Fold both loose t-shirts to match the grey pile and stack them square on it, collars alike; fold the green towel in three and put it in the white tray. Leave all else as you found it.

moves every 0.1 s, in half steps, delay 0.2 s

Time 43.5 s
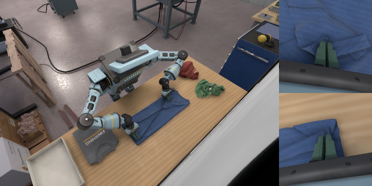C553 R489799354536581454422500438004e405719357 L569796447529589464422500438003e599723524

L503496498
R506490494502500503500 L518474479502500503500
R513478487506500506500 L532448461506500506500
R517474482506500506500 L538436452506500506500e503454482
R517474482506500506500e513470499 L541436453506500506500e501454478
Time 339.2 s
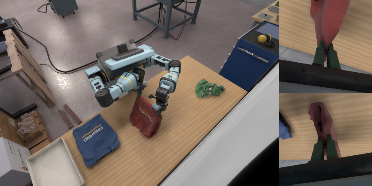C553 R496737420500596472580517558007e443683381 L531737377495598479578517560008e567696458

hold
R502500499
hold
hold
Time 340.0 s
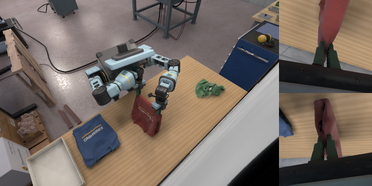C553 R496734419501596471580516558007e440679382 L530734377495598479578517560008e566693457

R500498500 L499498498
R500486500e500496500 L497484499e498514494
R499470503499500498500e501486502 L498466501499500498500e495518492
R499454503e496468505 L501450502e490502495
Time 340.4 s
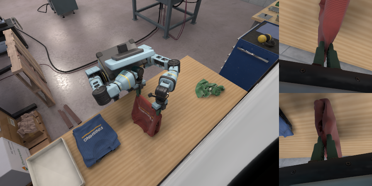C553 R496733419501596471580516558007e440679382 L530733376495598479578517560008e566693457

R499444503497500499500e494460509 L499440503499500498500e481488496
R498442501e490458511 L499442503499500498500e477482498
R499448503499500498500e487456513 L498448501e476472503
R500454500e485458514 L498454501e474468507
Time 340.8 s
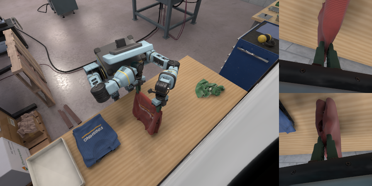C553 R496722420502595470580517557007e439673383 L530721377496597477579517559008e563694456

R500456500e485460517 L500456500e469468508
R500458500e484462520 L500460500e465470508
R500464500e482466521 L500468500e460474508
R501478497501500502500e481476522 L502484499e454480510
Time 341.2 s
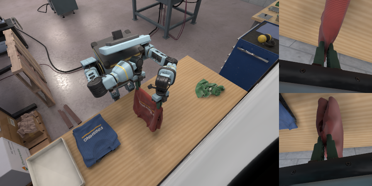C553 R495712420502595469580516557007e436664386 L530710377496597477579517559008e557687457

R502496496504500502500e486494516 L502506496504500502500e458496505
R502508496504500502500e495508503 L502516496e476508499
hold
hold
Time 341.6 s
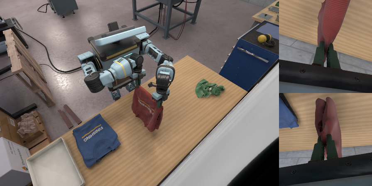C553 R496708420501596471580516558007e433658391 L530708377495598479579517559008e548683459

hold
hold
hold
hold
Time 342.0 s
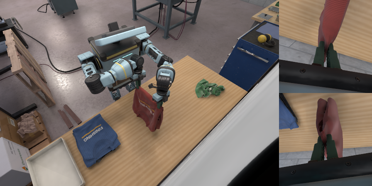C553 R496709419501596471580517558007e433660390 L530709376495598479579517560008e548684458

hold
hold
hold
hold
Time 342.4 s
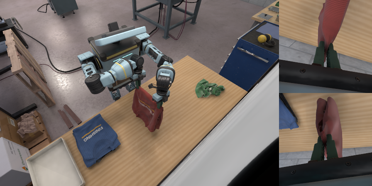C553 R496709419501596471580517558007e433660390 L530709376495598479579517560008e548684458

hold
hold
hold
hold
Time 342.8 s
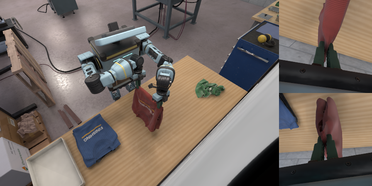C553 R496709419501596471580517558007e433660390 L530709376495598479579517560008e548684458

hold
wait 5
R501498497500498500500 L502500499500498500500
R500496486500490500500e487488499 L511498498500490500500
R501494471500484500500e475478497 L521494496498482501500
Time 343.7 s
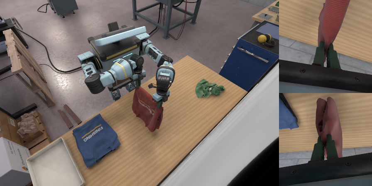C553 R496709419501596471580517558007e433660390 L530709376495598479579517560008e548684458

R501494464499480503500e473486495 L527492497498480501500
R503494463499478503500 L528492496498480501500
R503494463498478501500 L527492495498478501500
R503496463498478501500 L527496495498478501500
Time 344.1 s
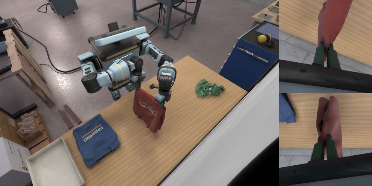C553 R496708413503596471572518567007e429657390 L534708376497597478571518569008e548684459

R503494463498478501500 L526494496497478499500
R503492463498478501500 L527492497497478499500
R502492466499478503500 L527492497498478501500
R502494466499478503500 L528494496498478501500
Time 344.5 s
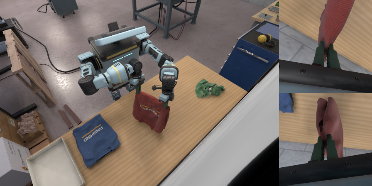C553 R496707405507596471560519578007e424659388 L540707374500597476558519579008e549682459

R503494463498478501500 L526494496498478501500
R503494463498478501500 L526494496498478501500
R507492462498478504500 L523492499497478502500
R510492463494480506500 L521492503495478503500
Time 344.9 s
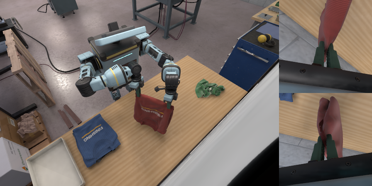C553 R497705397510595472546520586007e420661386 L546706374503597475545521587008e549681459

R513492464492480505500 L519492504493478504500
R514492463492478505500 L519492504492478505500
R513492461493478504500 L519492504492478505500
R511492462493478504500 L519492504493478504500
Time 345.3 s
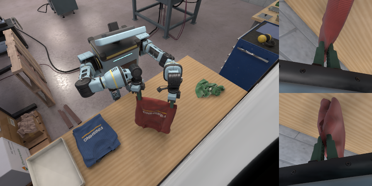C553 R499704389511595470532525591007e419662385 L551704374505596472530525592008e550681461

R511492462492478505500 L518492503493478504500
R511492462493478507500 L517492504493478504500
R514490463493478507500 L519492504492478505500
R514490463492480505500 L519492504492478505500
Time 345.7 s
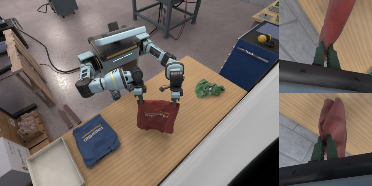C553 R501702381512594467515531594007e420662385 L554702375506594468513531594008e554682463

R513492461492480505500 L519492504493478504500
R511492462493478504500 L518492505493478504500
R513492464492478503500 L511492502492478503500
R515492464489478502500 L507492503491478501500
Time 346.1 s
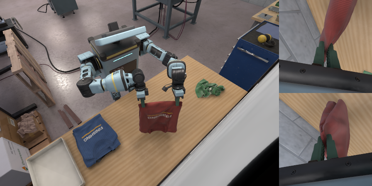C553 R504701372513592464499536593007e421662386 L559701376508593464497537593008e557683465

R518492465489478502500 L505492504491478501500
R518492465491480501500 L505494504493478500500
R519494467491480501500 L504494502493478500500
R518494465489478502500 L502492503492478498500
